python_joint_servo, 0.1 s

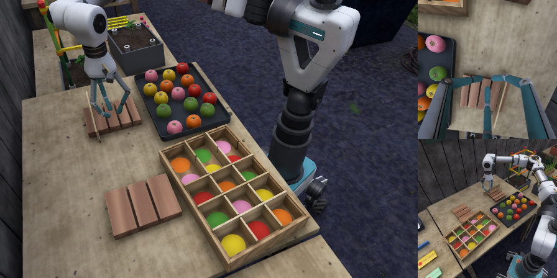R joints 115 57 -105 83 -82 91 -114, 602 -335 111, 0 -1 -100, 75 -66 1, 24, tips 0 -19 199, 16 9 199, -16 9 199. Torso joints 243. Base. Camera 908 401 736, -50 -50 -71, -71 70 1
arm.servo_j([2.015, 0.993, -1.828, 1.448, -1.426, 1.593, -1.991])
arm.gripper.move(0.024)
arm.move_thumb(0.000, -0.019, 0.199)
arm.move_index(0.016, 0.009, 0.199)
arm.move_middle(-0.016, 0.009, 0.199)
torso.move(0.243)
base.move(0.000, 0.000, 0.000)

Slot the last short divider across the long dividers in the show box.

arm.servo_j([2.032, 1.032, -1.858, 1.293, -1.430, 1.598, -2.403])
arm.gripper.move(0.025)
arm.move_middle(-0.015, 0.010, 0.199)
torso.move(0.240)
